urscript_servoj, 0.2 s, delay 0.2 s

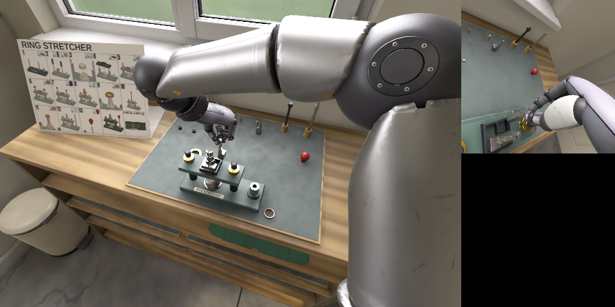R joints 141 10 48 91 119 97 -43, 472 -66 991, -1 1 -100, 13 -99 -1, 0, tips 13 34 104, 14 47 105, 6 37 56, -8 35 50. Torso joints 666. Base. Head -12 49. Camera 128 -17 1337, 65 -14 -75, -21 -98 0
servoj([2.4652, 0.1666, 0.8435, 1.5946, 2.0719, 1.6954, -0.7517])
rq_move(255)
set_thumb([0.013, 0.034, 0.104])
set_index([0.014, 0.047, 0.105])
set_middle([0.006, 0.037, 0.056])
set_ring([-0.008, 0.035, 0.050])
set_torso([0.666])
set_base([0.000, 0.000, 0.0000])
set_head([-0.2109, 0.8466])

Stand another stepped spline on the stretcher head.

servoj([2.4571, 0.1463, 0.8525, 1.5820, 2.0833, 1.6985, -0.7360])
set_thumb([0.013, 0.040, 0.102])
set_index([0.014, 0.041, 0.104])
set_middle([0.005, 0.037, 0.056])
set_base([0.000, 0.000, 0.0001])
